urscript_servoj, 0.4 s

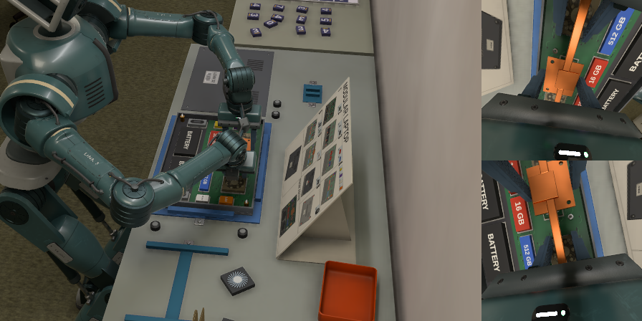R joints 74 36 -85 94 -84 61 142, 476 -42 37, -1 52 -85, 100 2 0, 36. L joints 82 19 -84 88 -98 93 159, 476 38 70, 1 0 -100, -100 -2 -1, 61. Torso joints 335. Base. Camera 640 -1397 1220, -9 76 -64, 99 13 2
servoj([1.2955, 0.6217, -1.4770, 1.6377, -1.4694, 1.0712, 2.4714]) # right
rq_move(171) # right
servoj([1.4253, 0.3284, -1.4608, 1.5340, -1.7185, 1.6210, 2.7829]) # left
rq_move(115) # left
set_torso([0.335])
set_base([0.000, 0.000, 0.0000])

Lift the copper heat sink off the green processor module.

servoj([1.3571, 0.6048, -1.4710, 1.6669, -1.4745, 1.1305, 2.5428]) # right
rq_move(88) # right
servoj([1.4284, 0.5865, -1.4276, 1.6933, -1.6903, 1.6376, 2.6836]) # left
rq_move(137) # left
set_base([0.000, 0.000, 0.0001])
